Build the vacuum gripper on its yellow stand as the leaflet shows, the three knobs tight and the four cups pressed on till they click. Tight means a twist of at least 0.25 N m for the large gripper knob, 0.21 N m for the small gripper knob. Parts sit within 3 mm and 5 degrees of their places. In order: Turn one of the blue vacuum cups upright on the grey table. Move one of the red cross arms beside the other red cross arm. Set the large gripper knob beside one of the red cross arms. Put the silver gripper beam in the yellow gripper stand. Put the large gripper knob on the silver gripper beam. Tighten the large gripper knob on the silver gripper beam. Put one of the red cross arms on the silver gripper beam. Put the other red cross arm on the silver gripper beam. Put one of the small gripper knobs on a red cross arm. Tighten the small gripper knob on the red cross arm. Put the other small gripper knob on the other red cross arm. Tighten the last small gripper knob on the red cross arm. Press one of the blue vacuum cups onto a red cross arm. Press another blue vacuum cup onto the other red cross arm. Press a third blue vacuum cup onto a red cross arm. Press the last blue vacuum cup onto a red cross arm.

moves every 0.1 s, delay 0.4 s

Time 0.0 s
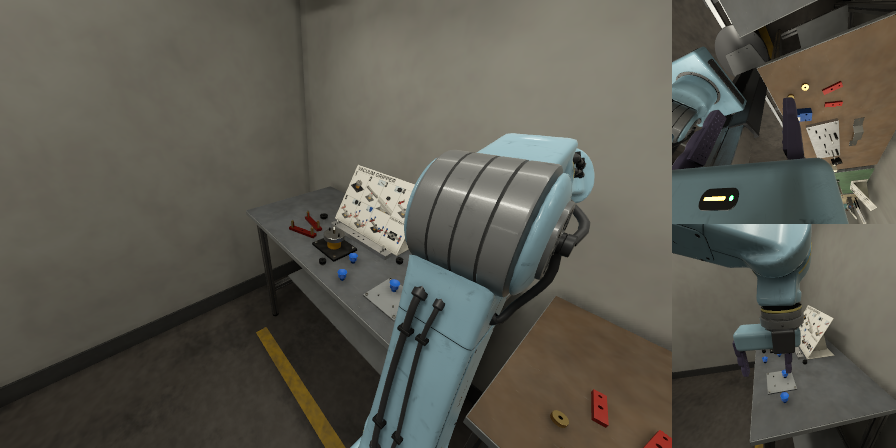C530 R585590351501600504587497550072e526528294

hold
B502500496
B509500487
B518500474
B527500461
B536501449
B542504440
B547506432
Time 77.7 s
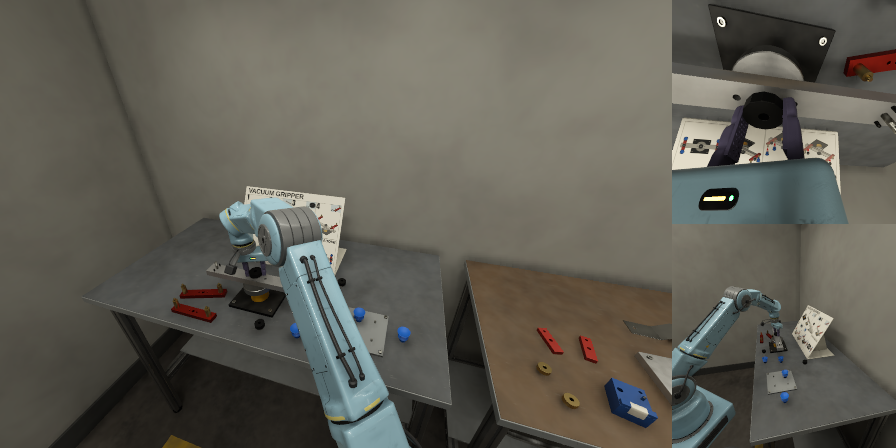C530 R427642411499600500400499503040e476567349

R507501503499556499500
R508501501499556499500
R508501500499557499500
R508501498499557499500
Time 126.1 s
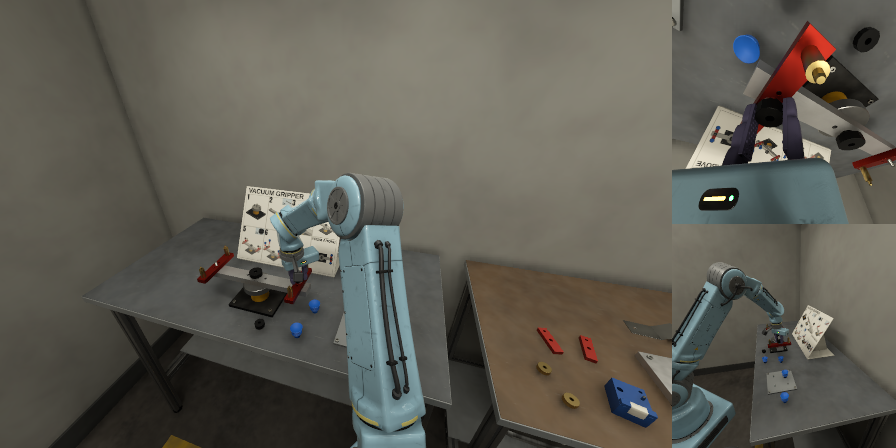C530 R465638399500600501409500459028e507548341

R504501506500557499500
R505501505500557499500
R506501503500559499500
R507501502500559499500
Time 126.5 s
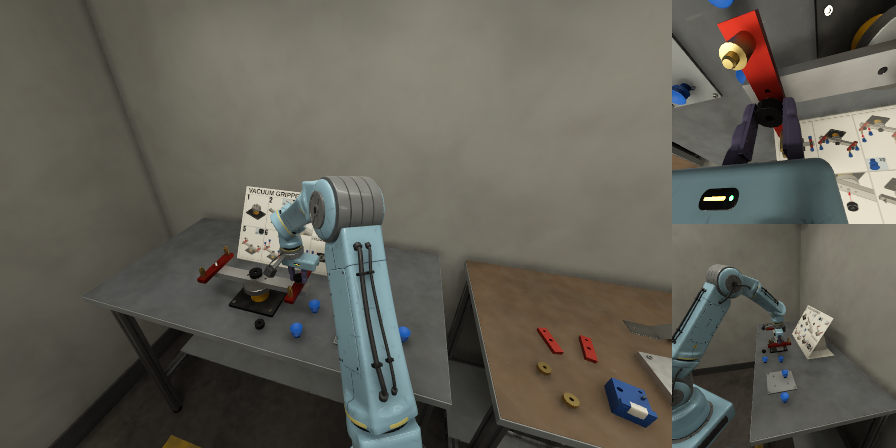C530 R465639402500600500409499542028e500548340

R507501500500558499500e489500496
R507501499500558499500
R506501497500558499500
R505501497500552499500
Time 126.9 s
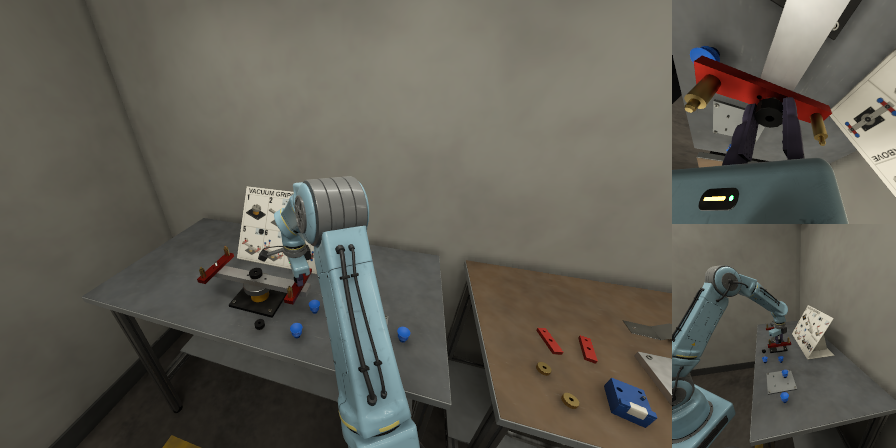C530 R467639404499600501476499597028e494548338

R503501497500543499500
R502501498500527499500
hold
R500501500500502499500
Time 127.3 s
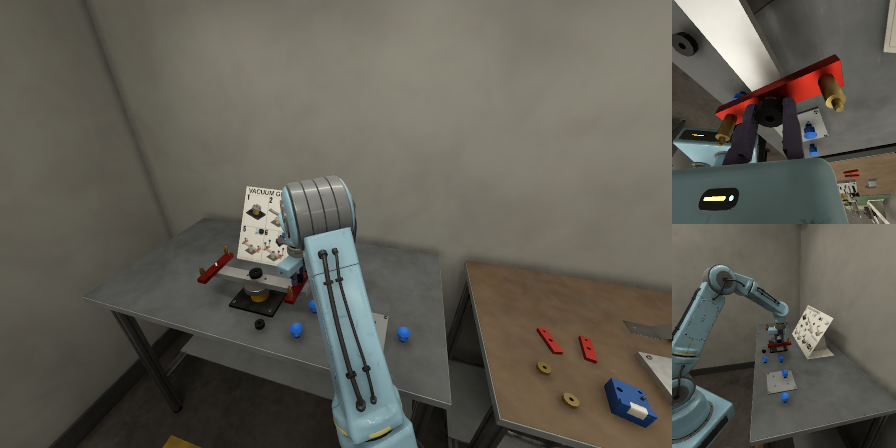C530 R470639403499600501560500580028e489548335

hold
R500501500499500499516
hold
hold
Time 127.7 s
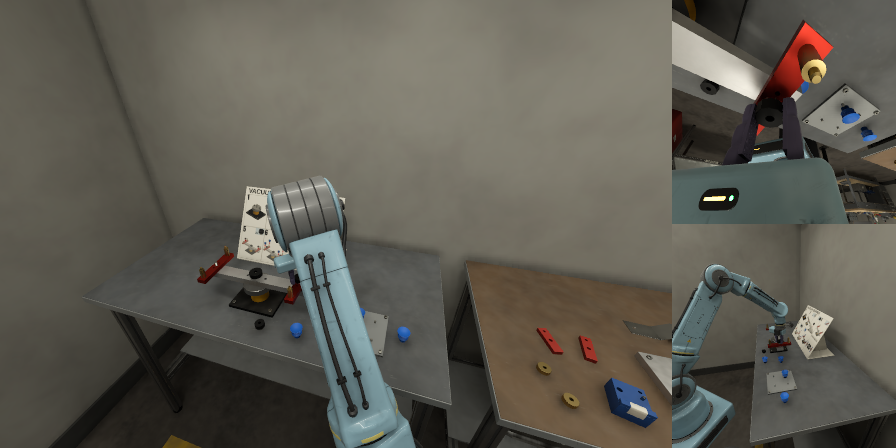C530 R471639402499600501588500548028e485547333

R499500500500499500500
hold
R502500502500497500500
R504500504500494500500
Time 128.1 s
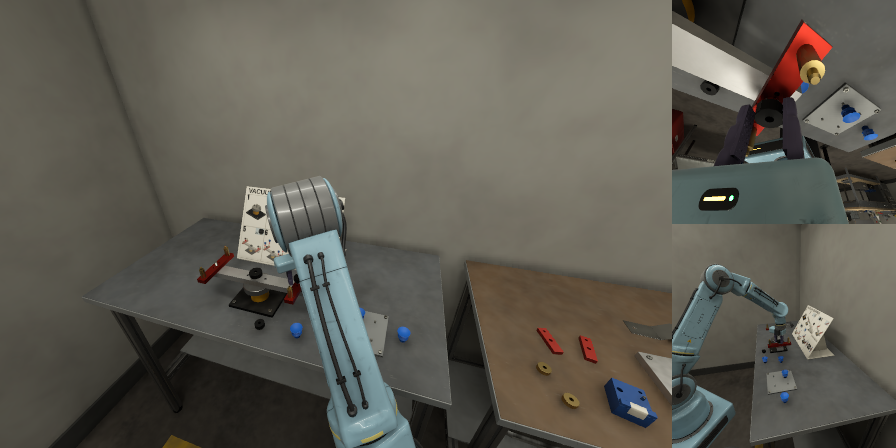C530 R472639402500600500588500547040e485548333

R503500505500481500500
R498500506500464500500
R494500506500452501500e514503510
R491500505500445501500e515503510
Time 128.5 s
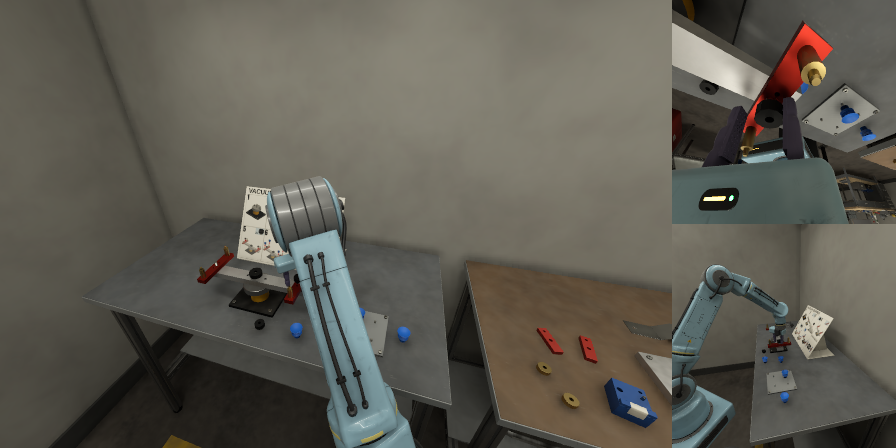C530 R472639402500600500587500549044e485548334

R490500504500442500500e513503509
R488500501500441500500
R489500499499442500500
R490500496499442500500
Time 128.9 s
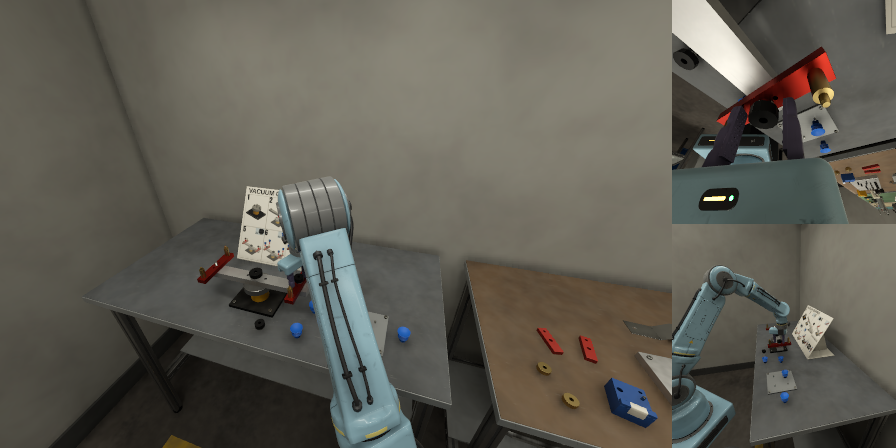C530 R471639405500600500555500584044e490548336

R491500494499441501500
R493500492500441501500
R495500491500442501500
R496500489500441500500e516499502
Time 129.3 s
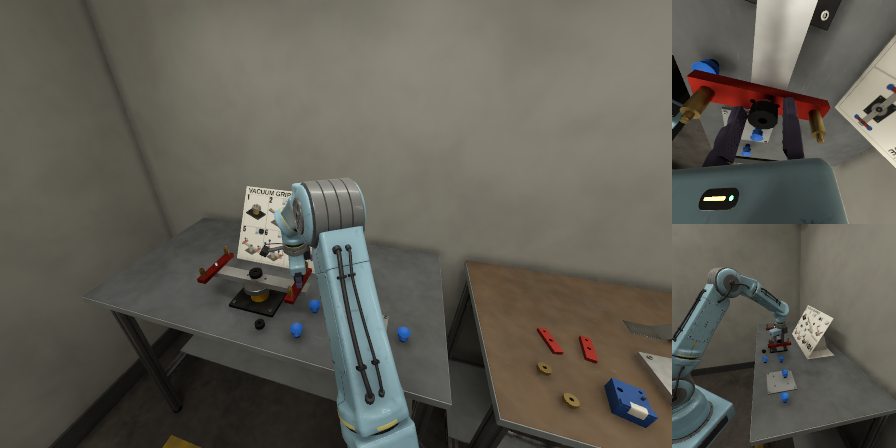C530 R467639405500600500470500595044e494550340

R499500489500443500500
R502500489499443501500
R504499491499445501500
R506500492500445500500
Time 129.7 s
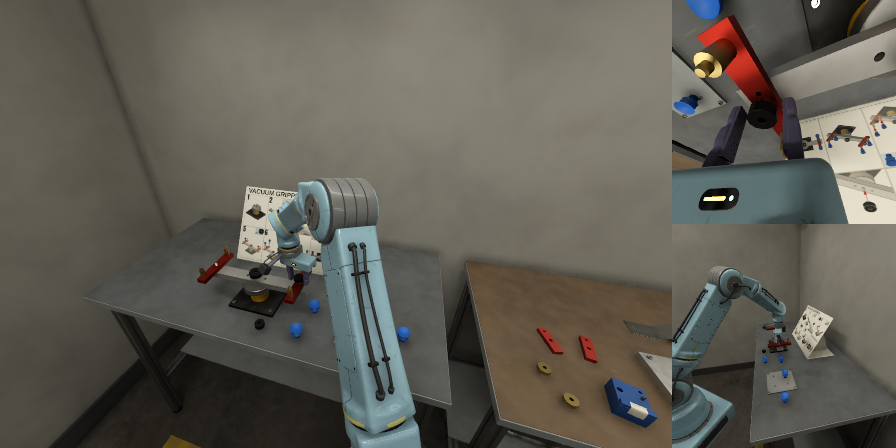C530 R463639402500600500406500535044e499549341

R507500492500445500500
R508500494500446501500e520501503
R509500497500447501500e522503504
R510500499500449501500
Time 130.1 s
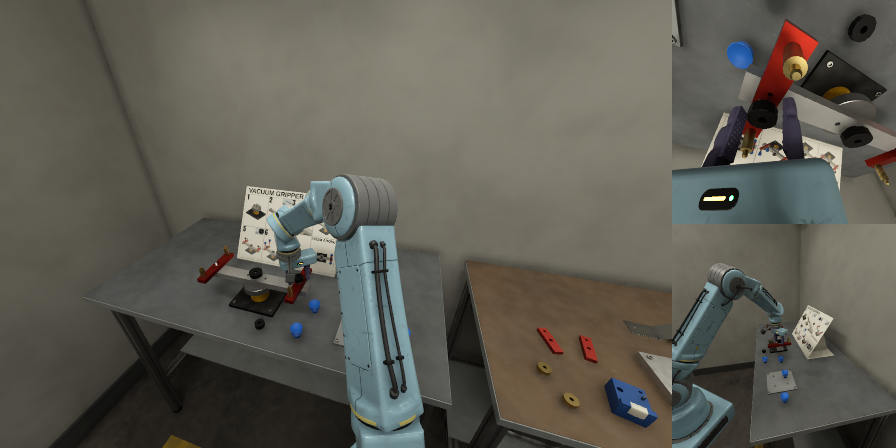C530 R464639397500600500413500451044e507549341

R509500500500448501500
R509500502500449500500
R509500504500449500500
R508500505499449501500e518509509
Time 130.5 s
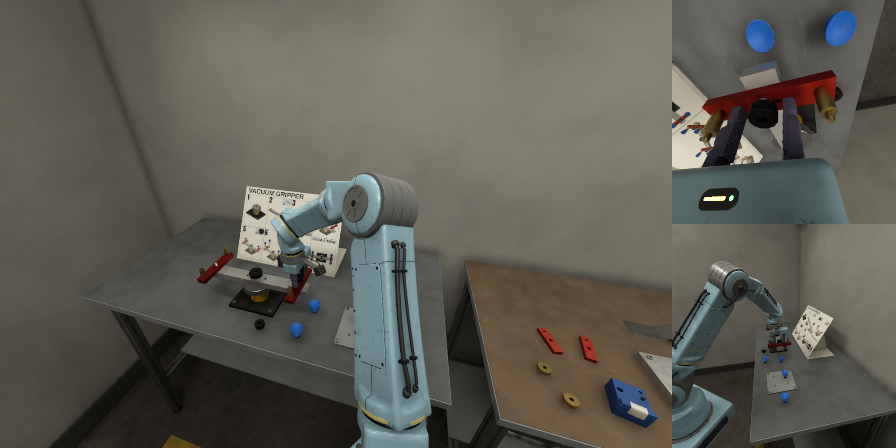C530 R467639395500600500477500403044e515549342

R507501507499450501500e527518516
R505501508500450500500e530524520
R504500509500451500500e521520516
R500500507500461501500e509512509
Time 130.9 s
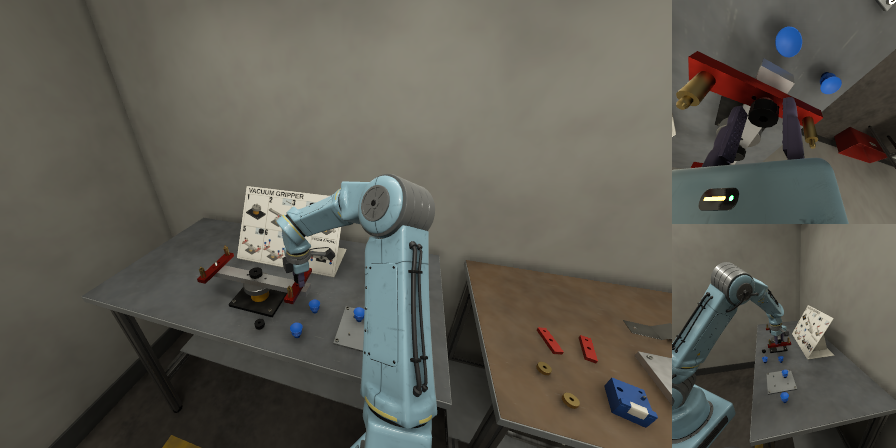C530 R471639396500600500553500415044e522551344

R495500504500477501500e501507505
R495500502500490500460
R497500500500497500460
R499500500500499500460
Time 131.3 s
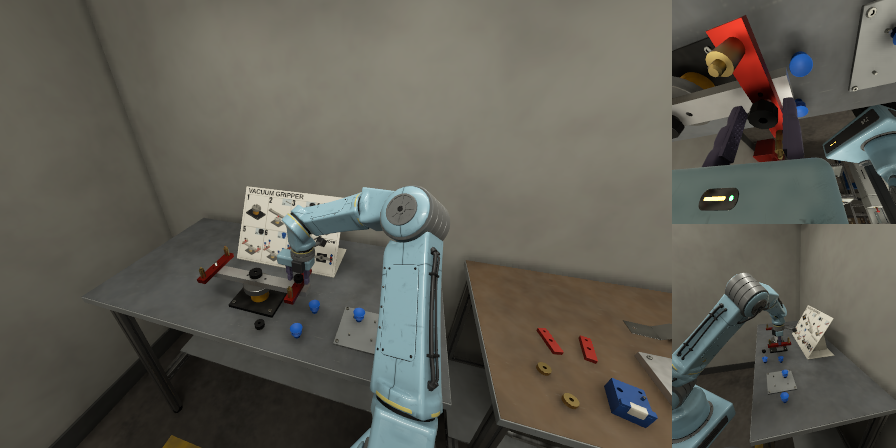C530 R474639399500600500597500475044e532560351

R500500500500500500468
hold
hold
R500501498500511500500e493493495
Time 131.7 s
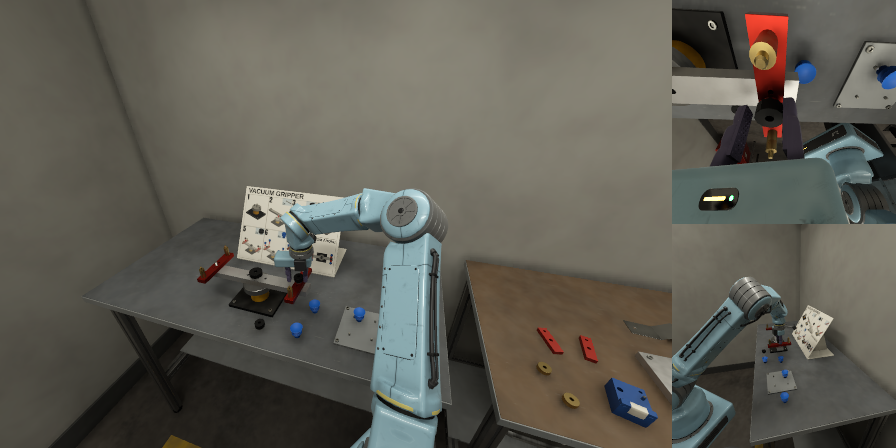C530 R472639400500600500600500497032e533561352

R499501496500532499500e476478485
R498501494500548499500e468474480
R497501494500553499500e474481483
R496501495500551499500
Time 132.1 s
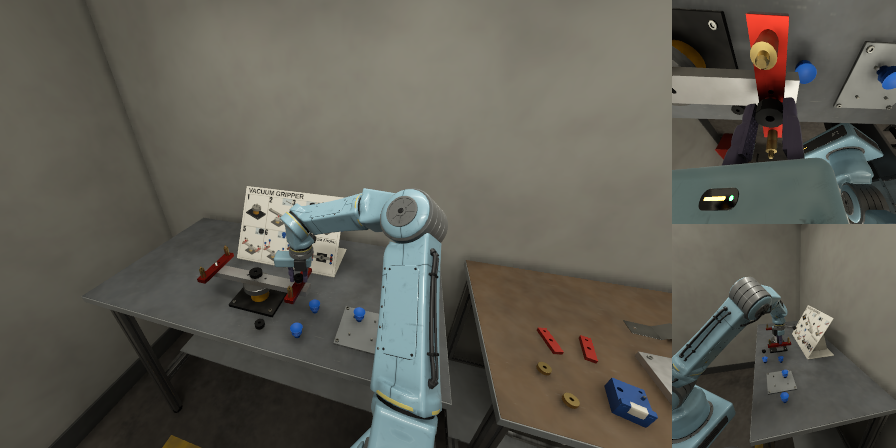C530 R472639400500600500600500497028e532561352

R495501496500551499500
R494501497500552499500
R493501498499553499500
R493501499499553499500
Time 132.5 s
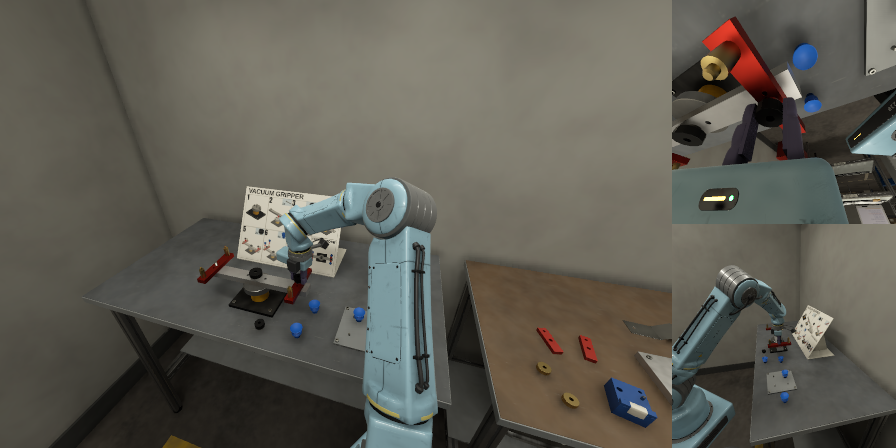C530 R471639398499600500580501440028e522552346

R493501501499552499500
R493501502499553499500e484499499
R493502503499553499500
R494502505499555499500
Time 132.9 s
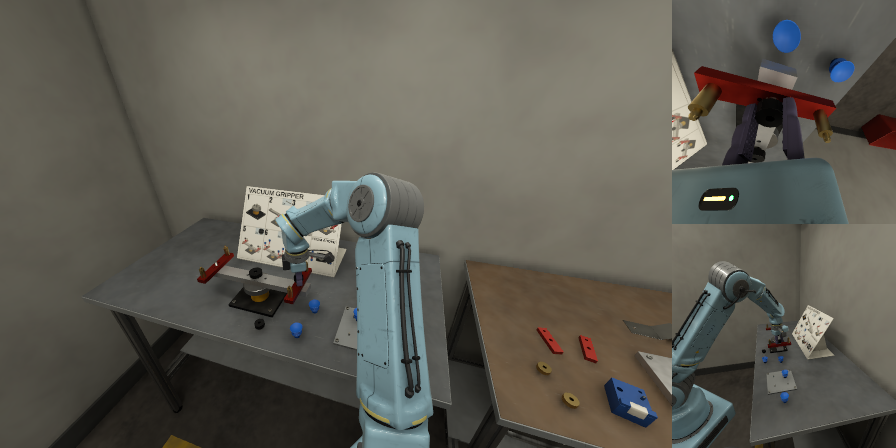C530 R469639397499600501513501401028e515549342

R495502506499555499500
R496502507499556499500
R498502507500555499500
R499502508500557499500
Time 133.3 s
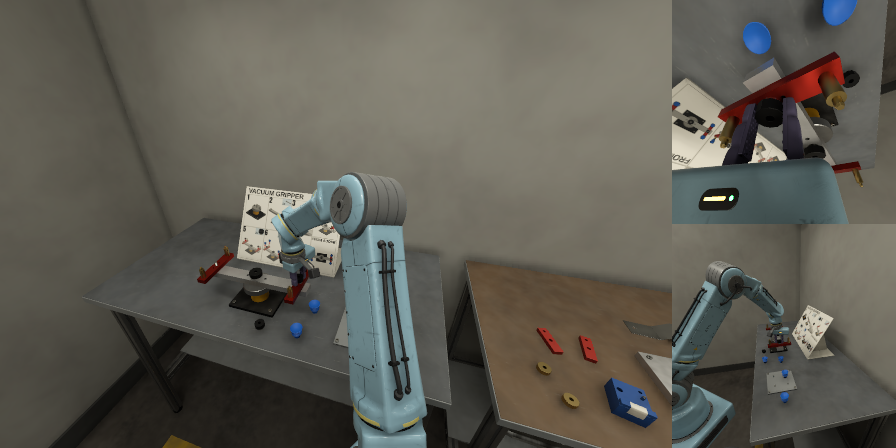C530 R466639397499600501437500422028e508548340

R501502508500557499500e488503500
R503502507500557499500
R504502507500559499500
R505502505500559499500
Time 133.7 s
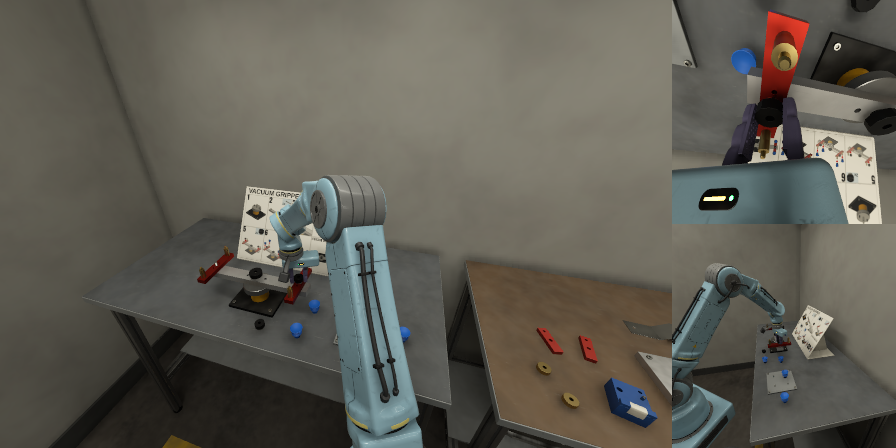C530 R465639400500600500400500495028e500548339

R506502504500558499500
R507502503500559499500
R508502501500559499500
R507502499499559499500e488500495
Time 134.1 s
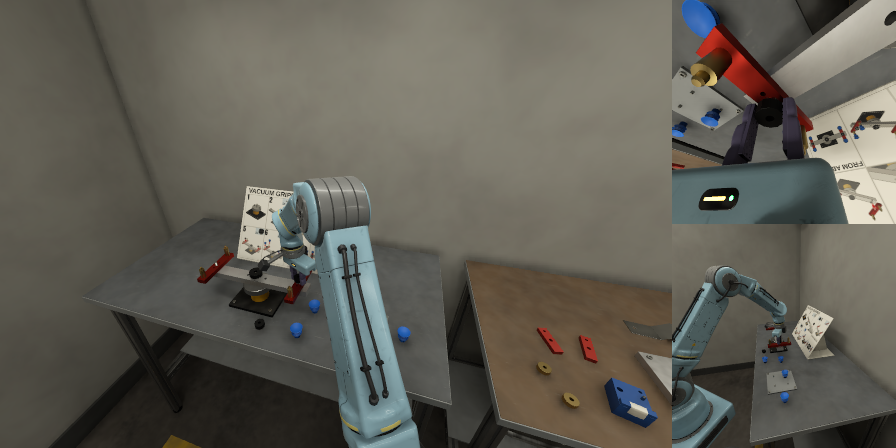C530 R466639403499600500433499574028e495548338

R507502497499559499500e488500495
R506501496499556499500e486500493
R505501496499550499500e486501493
R502501497499530499500e491501496
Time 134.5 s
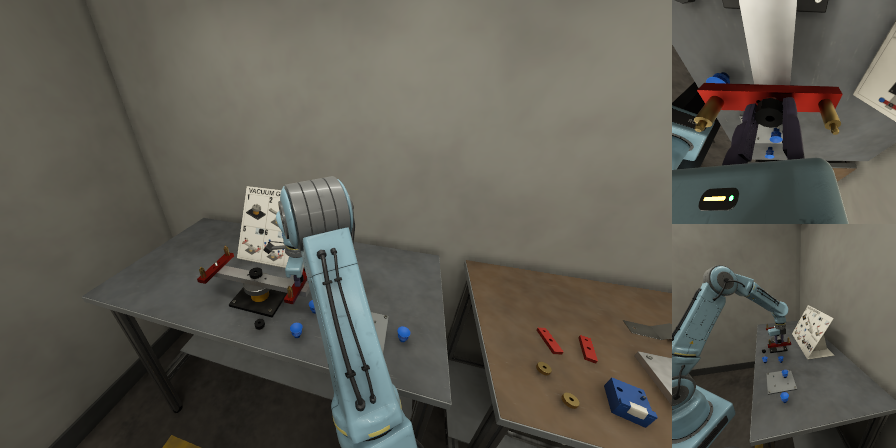C530 R469639404499600501515499599028e488548336

R501501499
hold
hold
R500501500500500499516
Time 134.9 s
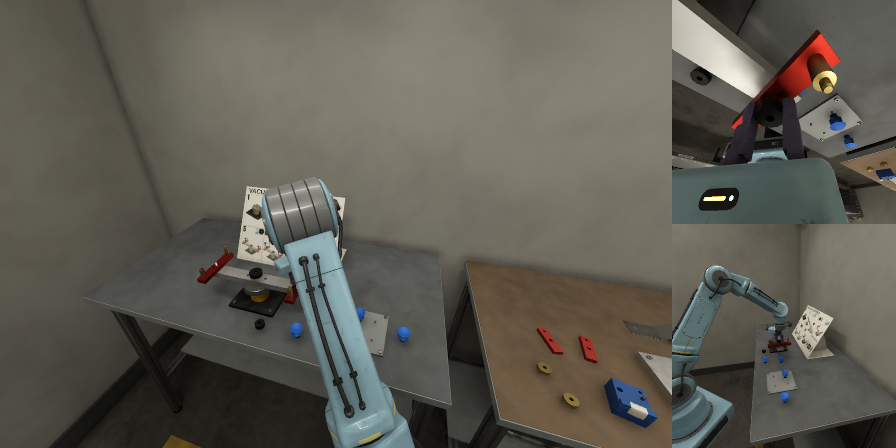C530 R471639402499600501583500555028e483548333

hold
hold
hold
R500500500499499500500
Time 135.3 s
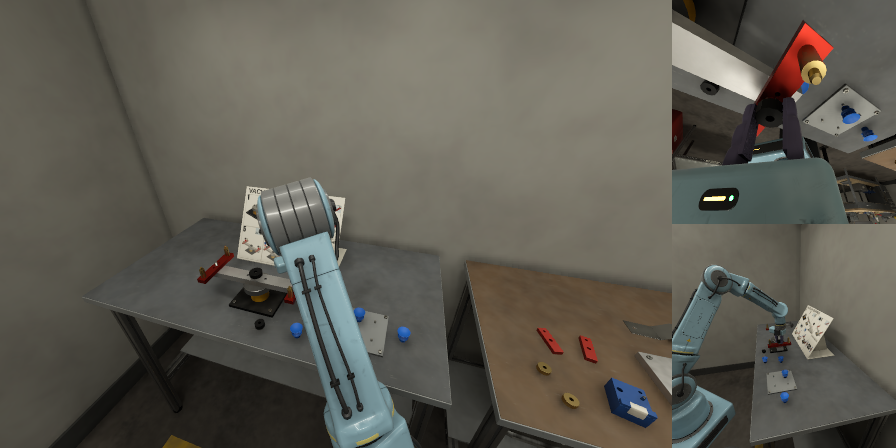C530 R471639402499600500588500547028e482548332

R503500503500496500500
R505500505500490500500
R501500506500474500500
R496500507500459501500
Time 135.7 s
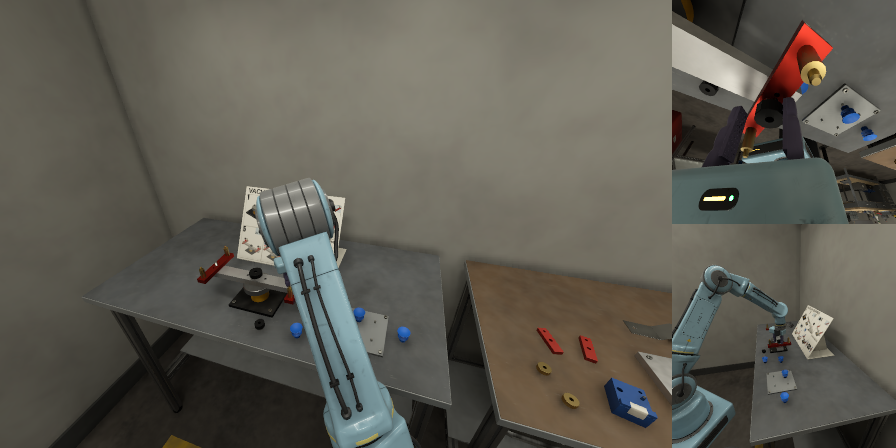C530 R472639402500600500588500547044e482548332

R492500506499449501500
R491500505499443500500
R489500503500441500500
R489500500500442501500
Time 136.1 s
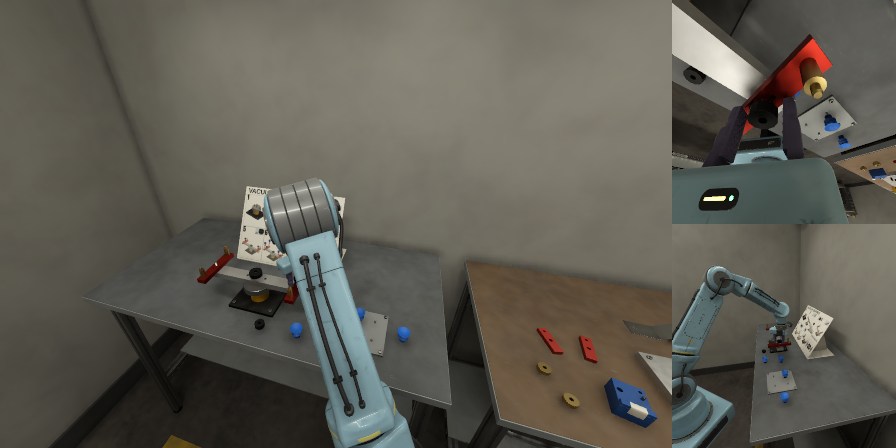C530 R472639404500600500571500570044e484549334

R490500497500442501500e514500506
R490500495500441500500e515500505
R492499493500442500500
R493500491499441500500
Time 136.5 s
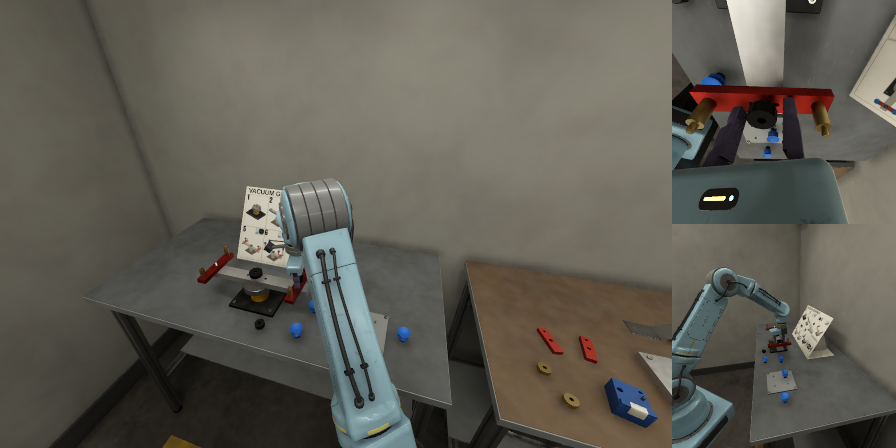C530 R468639406500600500493500600044e489550338

R495500491499443501500
R497500490499441501500
R500500489500442501500
R502500489500444500500
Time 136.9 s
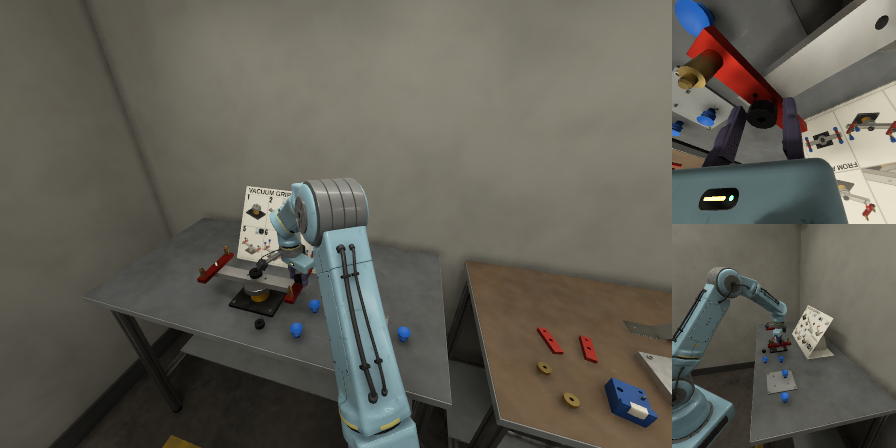C530 R464639403500600500418500557044e495549339

R504500491500445500500
R506500492500444501500e520499502
R508500493500446501500e521500503
R510500494500445500500
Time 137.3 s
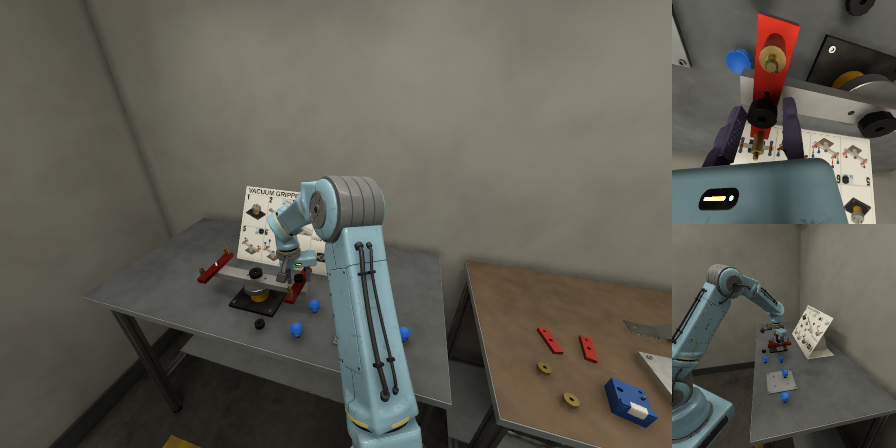C530 R463639399500600500404500473044e501548340

R509500496500446500500
R509500499499448501500
R510500501499447501500
R510500503500449501500
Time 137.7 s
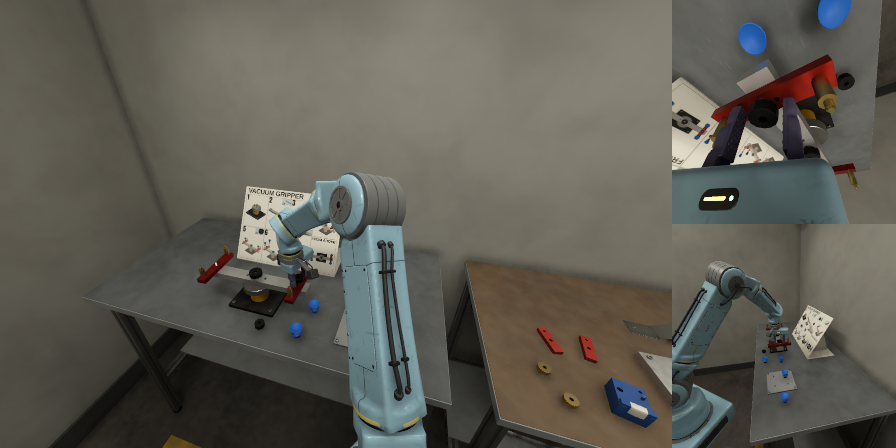C530 R466639395500600500457500410044e508548340

R509500504500450501500e519507508
R508501506500449500500e519510510
R506500508500448500500
R504500508500450501500
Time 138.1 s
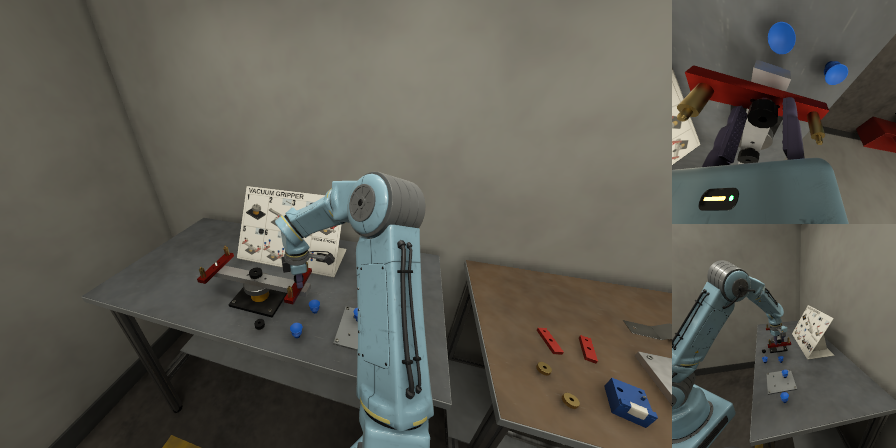C530 R470639395500600500535500406044e516549342

R502500509500454501500
R498500506500469500500
R494500503500484500460
R495500501500494500460
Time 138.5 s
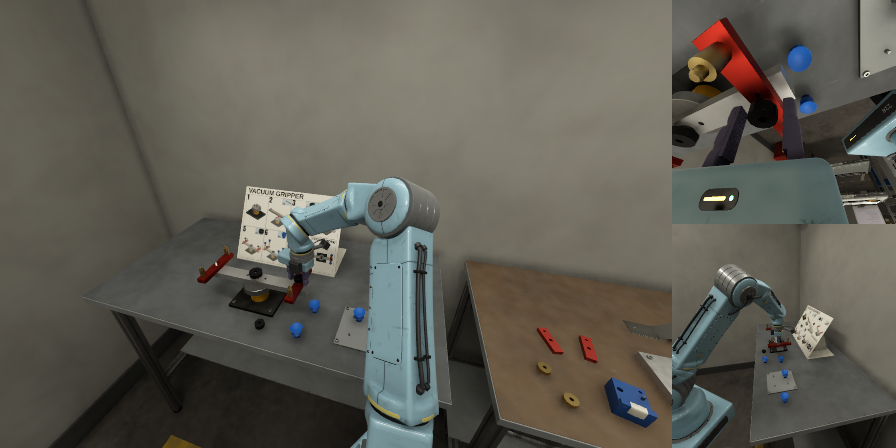C530 R473639398500600500591500458044e524552345

R499500500500499500460
R500500500500500500468
hold
hold
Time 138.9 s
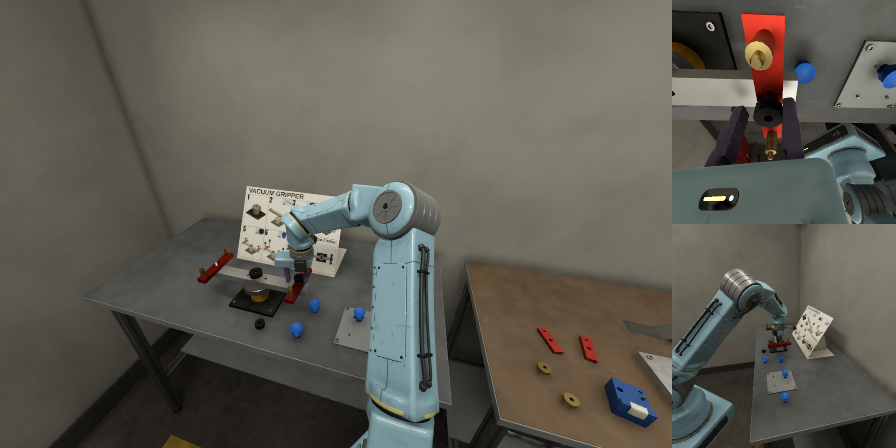C530 R472639400500600500600500497038e526556348

R500500500500503500500
R500501497500520500500e486490492
R499501495500540500500e475483485
R498501494500550499500e477486486
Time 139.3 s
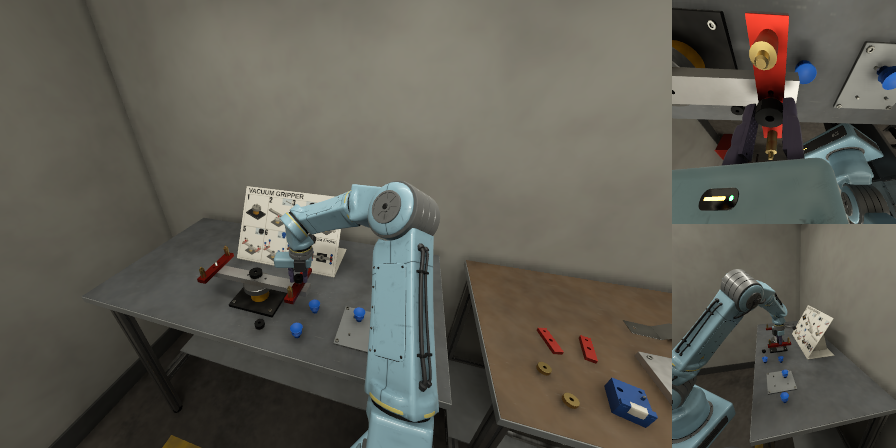C530 R472639400500600500600500497028e526556349

R497501495500551499500
R495501495500552499500
R495501496500553499500
R494501497500553499500
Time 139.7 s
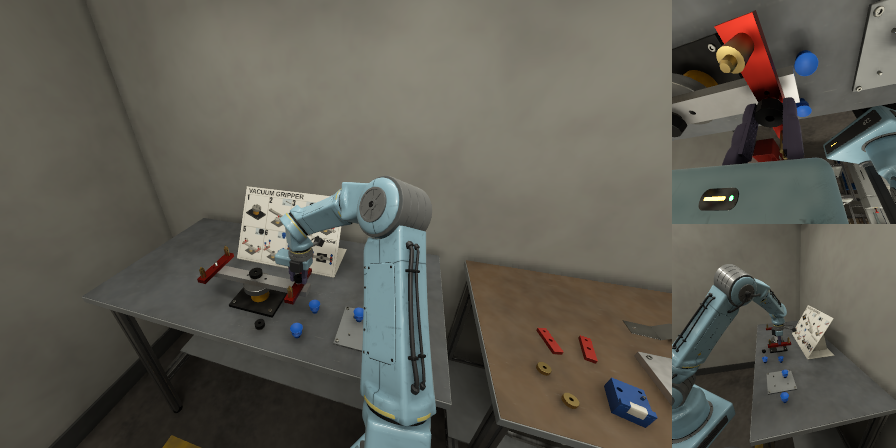C530 R472639399500600500591500458028e521552345

R494501499499553499500
R493501500499553499500
R493501501499553499500
R494501502499553499500
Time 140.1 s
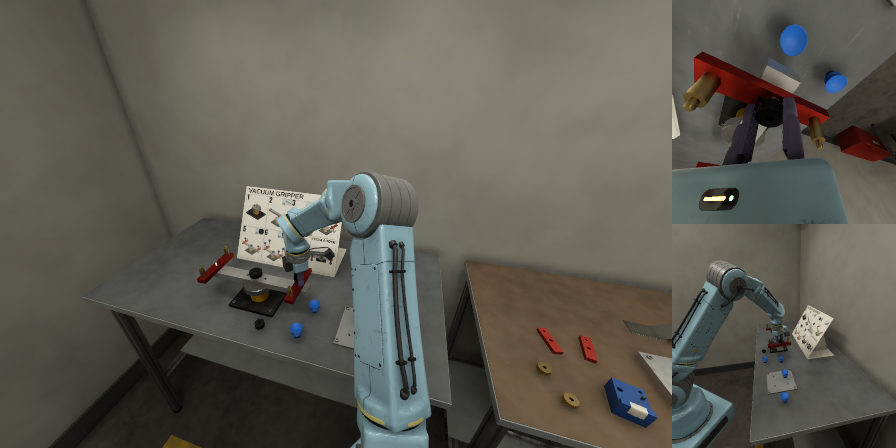C530 R470639397499600501534501406028e513548341

R494501504499555499500
R495501505499555499500
R496501506499556499500
R498501507499556499500e486503501
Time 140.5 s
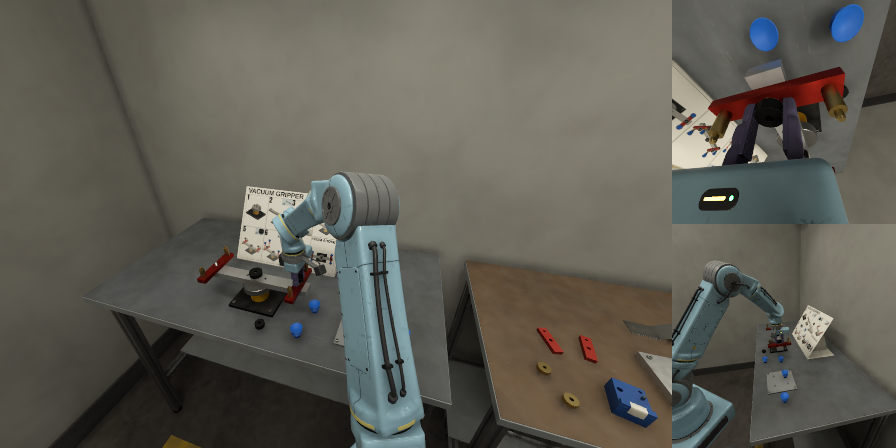C530 R467639397499600501454500411028e506547338

R499501507499557499500e487504501
R500501507500558499500e485504500
R502501507500559499500
R504501506500559499500
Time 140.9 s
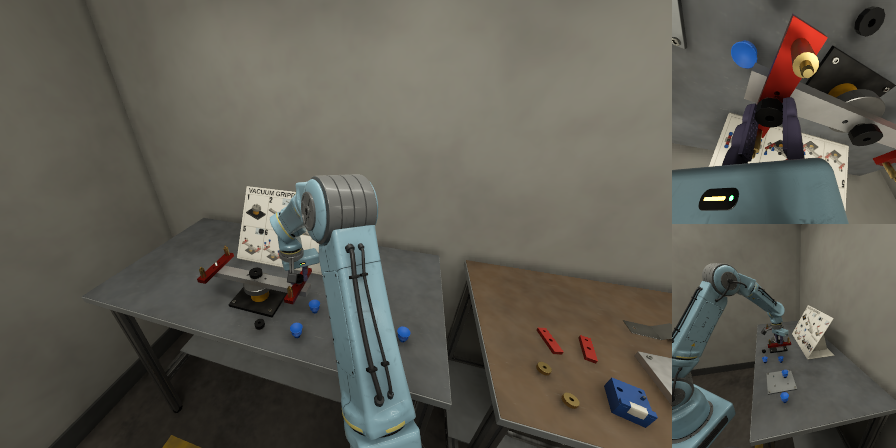C530 R465639399499600501403500474028e498547337

R505501505500558499500
R506501504500558499500
R507501503499559499500
R507501501499559499500
